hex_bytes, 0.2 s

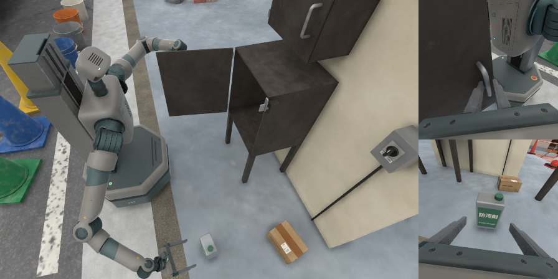R -106 1351 204, 75 57 33, 41 0 -91, 126. L -250 899 1093, -26 57 -78, -95 -1 31, 28. Camera 1522, 0 80 60, 100 -1 0

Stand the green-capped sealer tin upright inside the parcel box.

80080080080080080004E80380677A800800800C09
